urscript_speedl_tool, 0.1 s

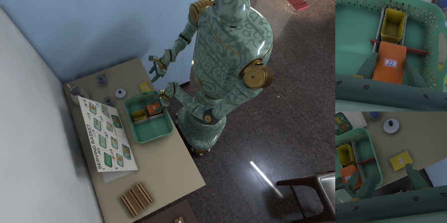R -100 1134 809, -55 83 -12, -21 0 98, 62. L -87 1232 636, -58 79 -20, -33 -1 94, 58. Base. Camera 1310, 0 90 44, 100 0 0

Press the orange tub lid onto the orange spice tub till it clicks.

speedl(in_tool([0.000, 0.000, 0.000, 0.00, 0.00, 0.00]), a=5) # right
rq_move(111) # right
speedl(in_tool([0.001, -0.006, 0.002, 0.00, 0.00, 0.00]), a=5) # left
rq_move(146) # left
set_base([0.000, 0.000, 0.00])
